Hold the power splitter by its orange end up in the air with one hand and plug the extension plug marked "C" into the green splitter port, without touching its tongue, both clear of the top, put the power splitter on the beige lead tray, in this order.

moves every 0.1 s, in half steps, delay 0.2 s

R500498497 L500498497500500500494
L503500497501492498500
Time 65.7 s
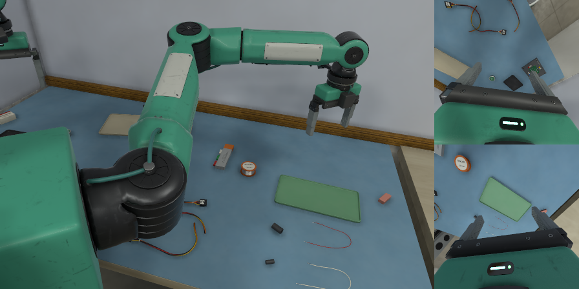C534 R579612435499600500591500542110e487560435 L380588432501600500409501458110e315547365

L510506495503478497491
L526516494502464494500
L546528492502454491494
L562538490503448490500
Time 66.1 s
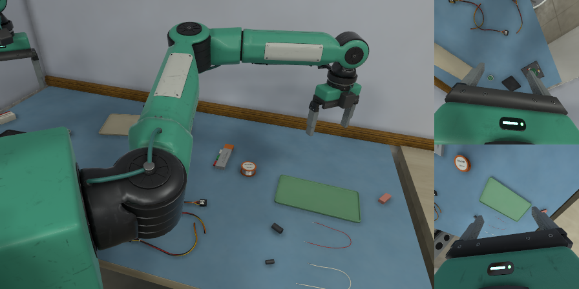C534 R579612435499600500591500542110e487560435 L382590432502600501414503448098e315547365

L570544489503446490494
L573546489501448490500
L576550489501450490494e534506521
L576554489501450490500
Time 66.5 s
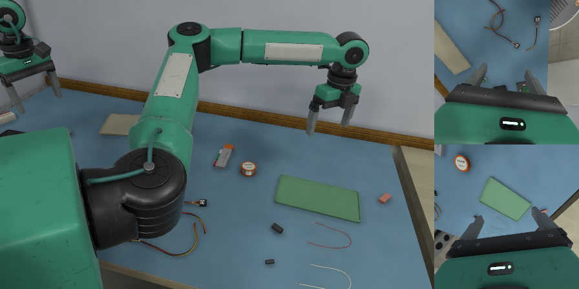C534 R579612435499600500591500542110e487560435 L395598431508600504441508420086e318549368

L579554488500450487494
L579556488500452487500
L577560490498452487494
L577562490498454487500
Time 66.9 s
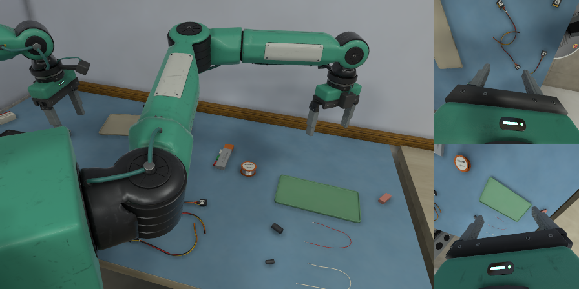C534 R579612435499600500591500542110e487560435 L413611429514599508476511404074e326550372

L577564490498454487494
L576566489496454486500e554520523
L572570490496454486494e553524521
L566574494496454486500
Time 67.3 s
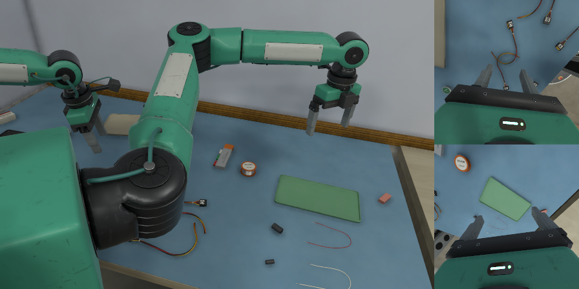C534 R579612435499600500591500542110e487560435 L430625427519598511512509401062e336555378

R497496497 L562578495495456488494
L549572498496466489500
L530558499498480493500
L511536499500492497500
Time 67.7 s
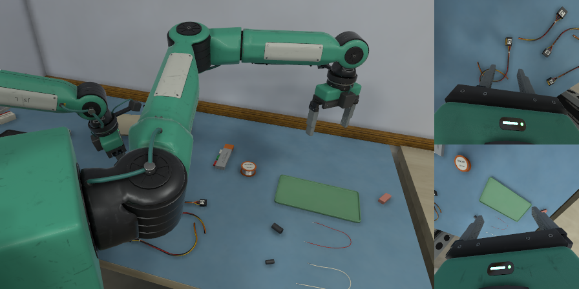C534 R579612435499600500591500542110e487560435 L444642426524596514544502410050e348561382

hold
L500500497
hold
hold
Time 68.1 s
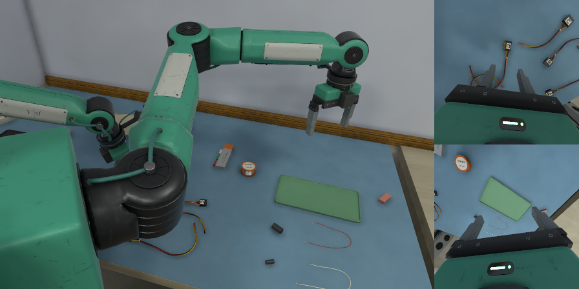C534 R579612435499600500591500542110e487559435 L447649426525596515550500413050e352566384

R500498497
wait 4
L498496496
hold
L498496496
hold
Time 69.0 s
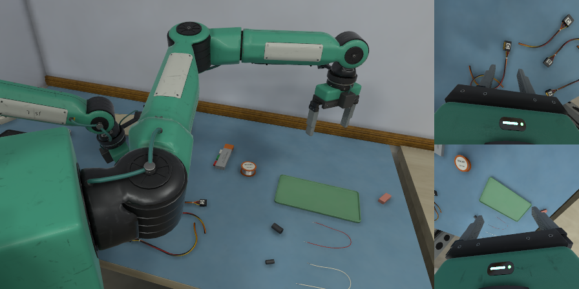C534 R579612435499600500591500542110e487560435 L447649426525596515550500413050e352566384

hold
L498500499500500500490
L500512500500498500500
L504528501500496500488
L509542502
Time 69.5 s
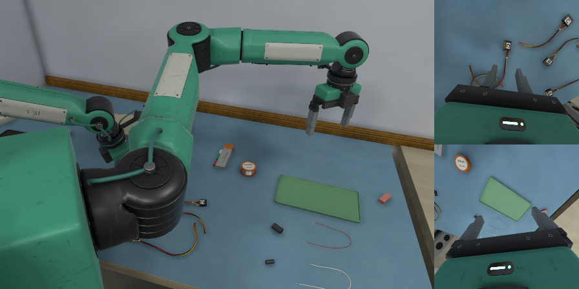C534 R579612435499600500591500542110e487560435 L447649426525596515550500413040e352566384

L510550503501498498490
L507544504
L504530501
L500518497
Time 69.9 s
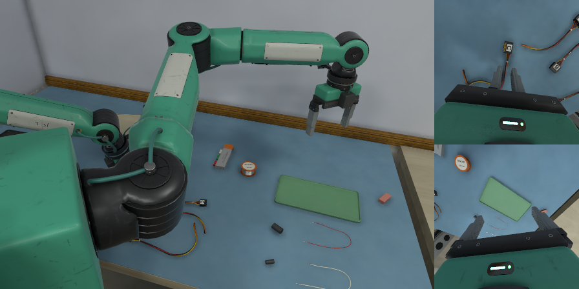C534 R579612435499600500591500542110e487560435 L449659427525596515552500414020e355571385

L498508499
hold
L500498497
L500498497500500500480
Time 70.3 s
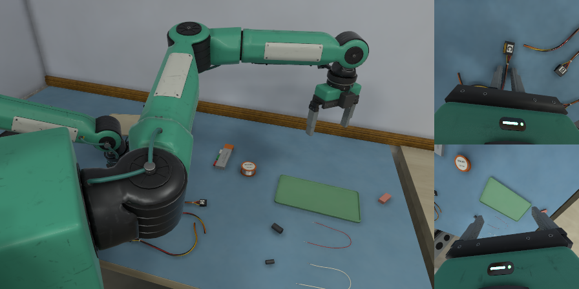C534 R579612435499600500591500542110e487560435 L449663428525596515552500414020e356574386

hold
hold
hold
hold
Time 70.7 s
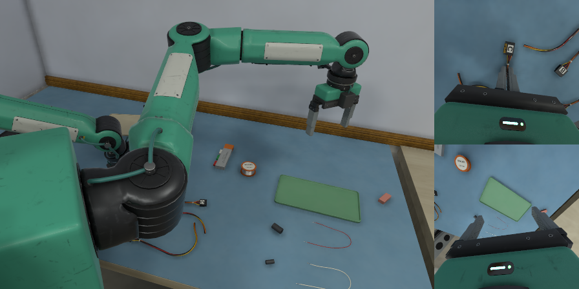C534 R579612435499600500591500542110e487560435 L449663428525596515552500414004e356574386

hold
L492492488500498500500
L484488479500494500500e490478497
L475486468500490500500
L470486458500488500500
L468490454500488500500
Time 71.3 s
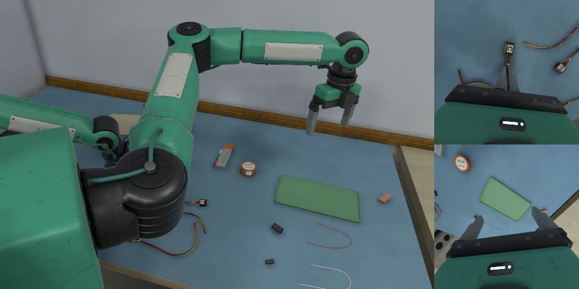C534 R579612435499600500591500542110e487559435 L448662426525596516553500415004e355572385

L470492458500488500500
L476496466500492500500
L482498474500494500500
L489498485
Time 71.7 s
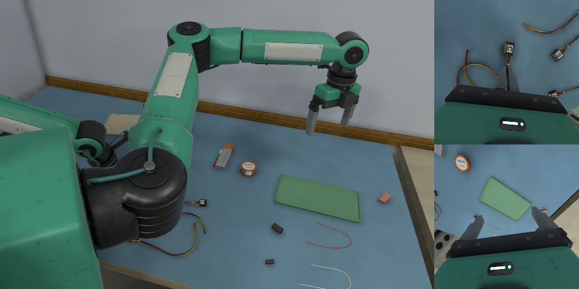C534 R579612435499600500591500542110e487559435 L441660417523595518561500421004e349564383

hold
L500498497
hold
hold
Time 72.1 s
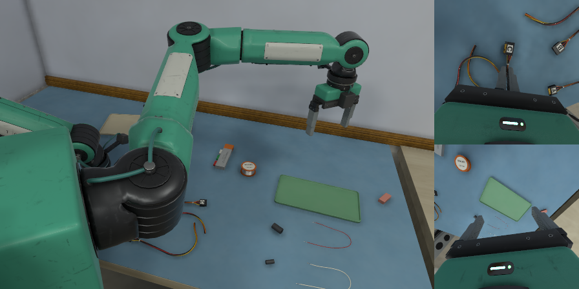C534 R579612435499600500591500542110e487559435 L439660414523596519563500422004e347562383

hold
L485494495
L471488494
L455482491
L447476488
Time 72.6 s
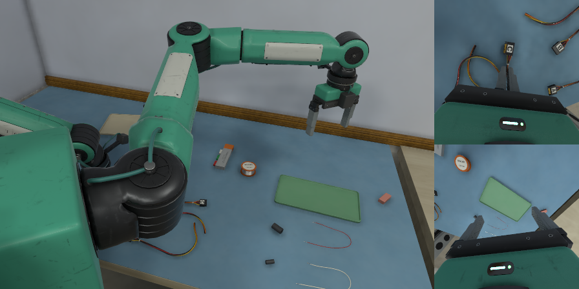C534 R579612435499600500591500542110e487559435 L437659414523596519563500422004e344561382

L444470489
L445468487e456476478
L448468487
L452466488
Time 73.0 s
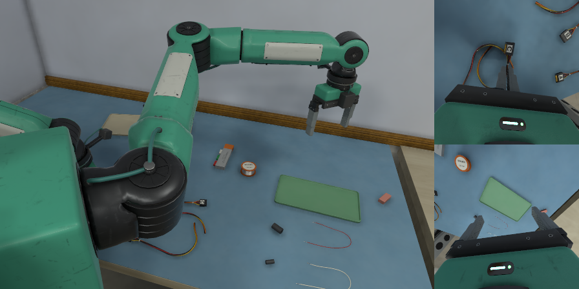C534 R579612435499600500591500542110e487559435 L427654412523595519563500422004e336558379

L462472489
L474478491
L487488494
L497496497499500502500
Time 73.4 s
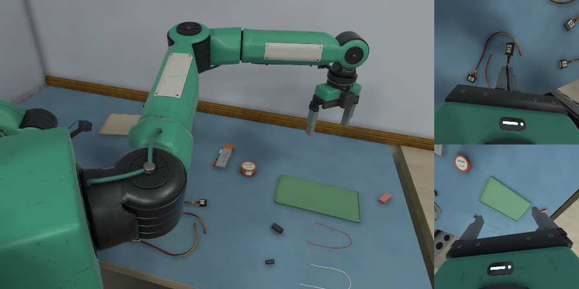C534 R579612435499600500591500542110e487560435 L417648410523595519563500422004e326553373

hold
hold
hold
L498472499
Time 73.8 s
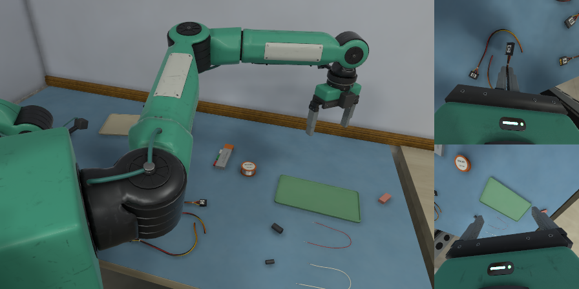C534 R579612435499600500591500542110e487560435 L416647410522596518563500422004e325552372

L498444506500502500500
L497426521499516502500
L496422539499530502500
L493440560497538503500
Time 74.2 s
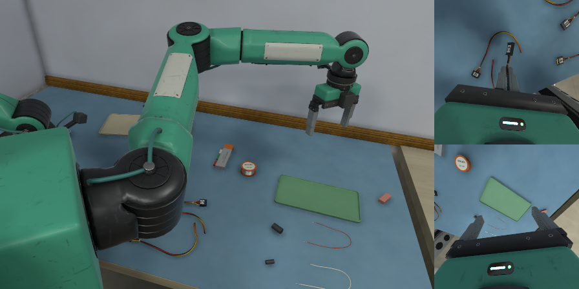C534 R579612435499600500591500542110e487560435 L416641411522596518562500422004e324550371

L492462577497542503500
L494478587499544502500
L494486590502544501500
L491486590502544501500
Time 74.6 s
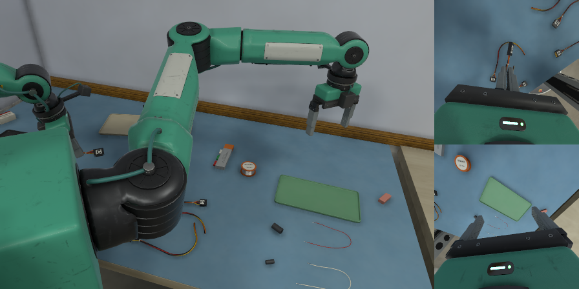C534 R579612435499600500591500542110e487560435 L415628423524596510539500408004e323553372

L493486589500544500500
L493488589501542498500
L493494591501542498500
L491510584501542498500
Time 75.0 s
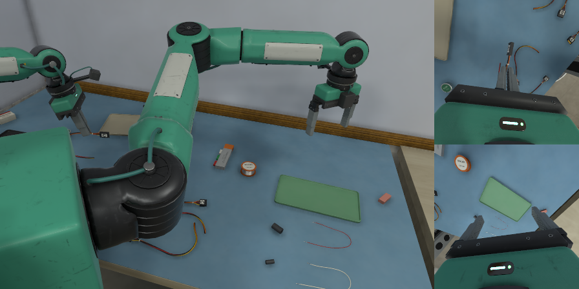C534 R579612435499600500591500542110e487560435 L413625444526597501507499400004e332564379

L492526574503540497500
L490542552503530497500
L489554528501520498500
L486560498502510501500
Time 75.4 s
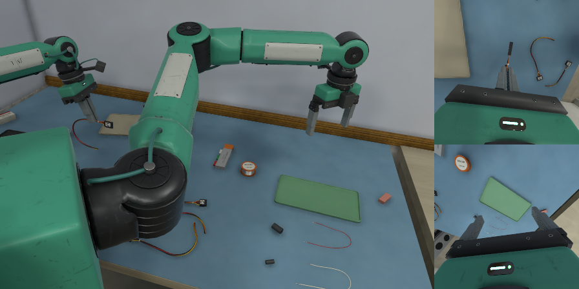C534 R579612435499600500591500542110e487560435 L412627463528596492476499403004e351574385

L484558473502504501500
L478548455
L479540442
L481540442e435510487
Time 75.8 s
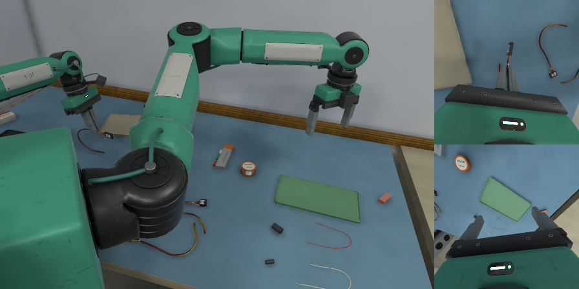C534 R579612435499600500591500542110e487559435 L409640465527596490466500406004e352582386

L485548450e451514487
L487558463
L489562470
L493552478
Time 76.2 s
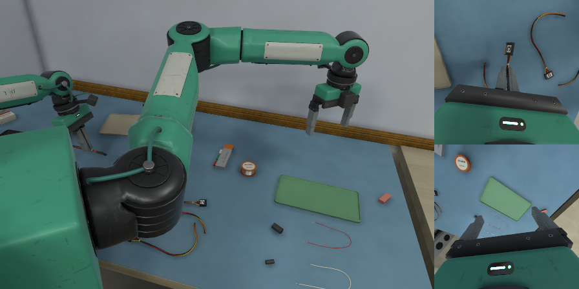C534 R579612435499600500591500542110e487559435 L405650453527596490466500406004e337584383

L495536485
L497520492
hold
hold
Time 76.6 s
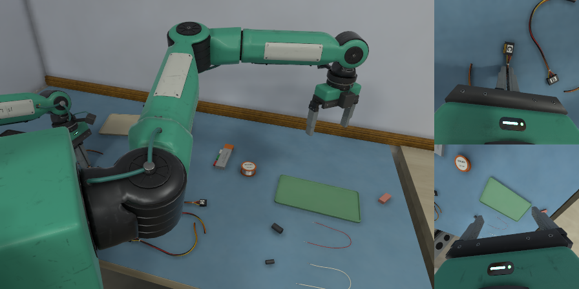C534 R579612435499600500591500542110e487560435 L403662449527596490467500406004e333590381

R492500503494506500496 L500498497501500498514
R481504513487514502492 L500494497501500498516
R464510530482520503500 L496472499500500500500
R451516545479522503495 L493444499500498500505
